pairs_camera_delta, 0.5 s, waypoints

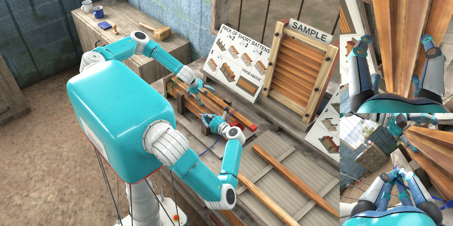R 173 19 1480, -52 -39 76, 33 73 60, 0, tips 0 -4 125, 7 0 126, 0 4 127, -7 0 127. L 171 -108 1655, 45 37 81, -3 92 -40, 125, tips 0 70 123, 69 0 123, 0 -69 123, -69 0 123. Base. Camera 2093, -6 -70 -71

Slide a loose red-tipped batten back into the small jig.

R: position x=+0 y=+0 z=+0 rotation rx=+0.0 ry=+0.0 rz=+0.0 thumb thumb_x=+0 thumb_y=+19 thumb_z=-11 index index_x=-26 index_y=+0 index_z=-18 middle middle_x=+0 middle_y=-28 middle_z=-16 ring ring_x=+27 ring_y=+0 ring_z=-18 | L: position x=+3 y=-3 z=+0 rotation rx=+0.0 ry=+0.0 rz=-0.1 grip=-1 thumb thumb_x=+0 thumb_y=+0 thumb_z=+0 index index_x=+0 index_y=+0 index_z=+0 middle middle_x=+0 middle_y=+0 middle_z=+0 ring ring_x=+1 ring_y=+0 ring_z=+1
